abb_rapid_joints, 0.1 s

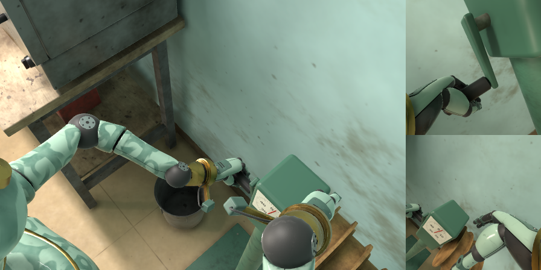R joints 149 39 61 89 108 77 -137, 437 -176 1247, 0 0 -100, 100 0 0, 81, tips 13 -10 103, 18 89 104, 3 90 105. L joints 75 22 78 85 18 45 -75, 524 3 940, 25 -34 -90, -96 0 -27, 0, tips 13 -36 104, 18 -46 105, 4 -40 105. Torso joints 762. Camera 202 -202 1835, 33 36 -87, 75 -66 1
T_ROB_R: MoveAbsJ [149.4,39.0,61.2,88.7,107.9,76.6,-136.7], vmax, fine, tool0;
T_ROB_R: g_MoveTo 80.6;
T_ROB_R: Set_thumb [12.6,-10.3,103.3];
T_ROB_R: Set_index [17.8,89.0,104.3];
T_ROB_R: Set_middle [3.4,89.6,105.3];
T_ROB_L: MoveAbsJ [75.5,21.8,78.4,85.0,17.8,45.0,-75.1], vmax, fine, tool0;
T_ROB_L: g_MoveTo 0.0;
T_ROB_L: Set_thumb [13.2,-36.5,103.6];
T_ROB_L: Set_index [17.6,-45.7,104.9];
T_ROB_L: Set_middle [3.6,-40.0,105.0];
Set_torso [761.8];

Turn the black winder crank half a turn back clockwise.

T_ROB_R: MoveAbsJ [149.0,38.7,61.2,88.3,107.9,76.4,-136.9], vmax, fine, tool0;
T_ROB_L: MoveAbsJ [74.7,23.3,77.9,90.0,15.7,48.3,-73.0], vmax, fine, tool0;
T_ROB_L: g_MoveTo 0.2;
T_ROB_L: Set_thumb [13.7,-43.5,101.5];
T_ROB_L: Set_index [17.6,-41.2,103.4];
T_ROB_L: Set_middle [3.6,-37.5,103.5];
